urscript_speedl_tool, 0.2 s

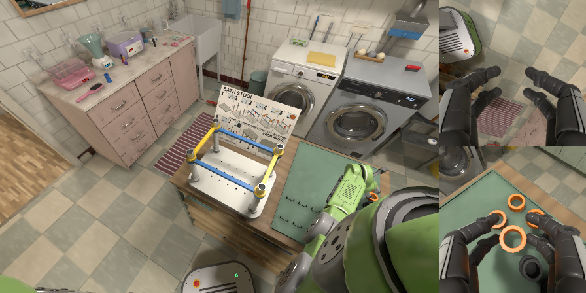R 653 743 363, 66 72 21, 30 0 -95, 37, tips 18 -26 146, 18 27 147, -18 27 147, -18 -28 147. L -598 658 -42, 0 100 0, -100 0 9, 34, tips 18 25 146, 18 -25 146, -18 -25 147, -18 25 147. Base. Head -10 52. Camera 821, 0 79 61, 100 0 0

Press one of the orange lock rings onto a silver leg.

speedl(in_tool([0.040, -0.081, -0.161, 0.25, -0.13, -0.33]), a=5) # right
rq_move(180) # right
set_thumb([0.000, 0.000, 0.000]) # right
set_index([0.000, 0.000, 0.000]) # right
set_middle([0.000, 0.000, 0.000]) # right
set_ring([0.000, 0.000, 0.000]) # right
speedl(in_tool([0.002, 0.002, 0.001, 0.00, 0.00, 0.00]), a=5) # left
rq_move(185) # left
set_thumb([0.000, 0.000, 0.000]) # left
set_index([0.000, 0.000, 0.000]) # left
set_middle([0.000, 0.000, 0.000]) # left
set_ring([0.000, 0.000, 0.000]) # left
set_base([0.000, 0.000, 0.00])
set_head([0.00, 0.00])
